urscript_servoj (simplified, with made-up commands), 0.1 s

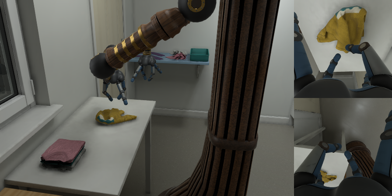R joints 98 83 -121 110 71 -64 -126, 412 -611 929, -1 0 -100, -81 58 1, 20, tips 0 -20 179, 146 0 158, 0 20 179, -146 0 158. L joints -2 56 -85 82 55 -89 -55, 541 -218 924, 0 0 -100, 74 67 0, 29, tips 0 24 179, 146 0 157, 0 -24 179, -146 0 158. Torso joints 509. Base. Camera 85 1178 1521, 17 -91 -38, -98 -18 -1
right: servoj([1.7150, 1.4488, -2.1178, 1.9174, 1.2416, -1.1130, -2.2043])
right: rq_move(229)
right: set_thumb([0.000, -0.020, 0.179])
right: set_index([0.146, 0.000, 0.158])
right: set_middle([0.000, 0.020, 0.179])
right: set_ring([-0.146, 0.000, 0.158])
left: servoj([-0.0272, 0.9737, -1.4920, 1.4343, 0.9667, -1.5586, -0.9685])
left: rq_move(217)
left: set_thumb([0.000, 0.024, 0.179])
left: set_index([0.146, 0.000, 0.157])
left: set_middle([0.000, -0.024, 0.179])
left: set_ring([-0.146, 0.000, 0.158])
set_torso([0.509])
set_base([0.000, 0.000, 0.0000])

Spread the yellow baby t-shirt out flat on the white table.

left: servoj([-0.0494, 0.9917, -1.5068, 1.4100, 0.9788, -1.5358, -1.1057])
left: rq_move(216)
left: set_thumb([0.000, 0.025, 0.179])
left: set_middle([0.000, -0.025, 0.179])
left: set_ring([-0.147, 0.000, 0.157])
set_base([0.000, 0.000, 0.0003])
